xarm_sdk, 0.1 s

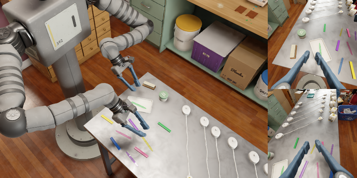R 628 -99 129, 69 16 -71, 23 -97 0, 22. L 431 103 81, 64 2 -76, -1 -100 -3, 22. Camera 873 -501 1072, -36 48 -80, 80 60 0
right.set_servo_cartesian([628.1, -99.1, 129.2, 179.9, -45.0, 13.6])
right.set_gripper_position(152)
left.set_servo_cartesian([430.9, 102.6, 81.0, -177.7, -40.1, -1.9])
left.set_gripper_position(149)

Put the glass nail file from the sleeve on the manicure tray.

right.set_servo_cartesian([628.1, -99.0, 129.2, 179.8, -45.0, 13.6])
left.set_servo_cartesian([424.7, 131.4, 97.4, -178.6, -28.2, -6.3])
